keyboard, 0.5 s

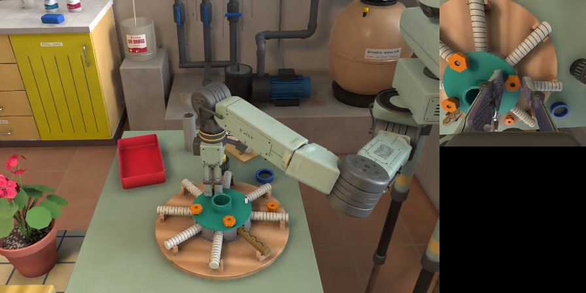R -31 686 836, 0 100 0, 9 0 100, 34. Base. Camera 775, -1 56 83, 100 2 0

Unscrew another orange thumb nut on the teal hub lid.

> e20 x12
